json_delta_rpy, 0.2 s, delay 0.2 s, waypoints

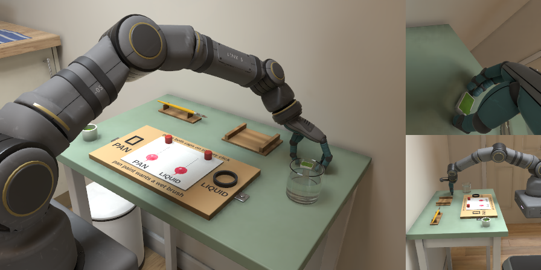R 613 -183 814, 1 -3 -100, 16 -99 3, 41, tips 13 12 104, 20 66 105, 5 67 106. Base. Camera -77 -404 1248, 71 53 -47, 60 -80 1

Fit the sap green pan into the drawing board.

{"arm": {"position": {"x": -0.3, "y": -0.6, "z": -0.6}, "grip": 0.38, "thumb": {"thumb_x": 0.0, "thumb_y": 5.6, "thumb_z": 0.0}, "index": {"index_x": 0.0, "index_y": -5.0, "index_z": 0.0}, "middle": {"middle_x": 0.0, "middle_y": -6.0, "middle_z": -1.0}}, "base": {"forward": 0.1, "left": 0.2, "turn_left": 0.0}}
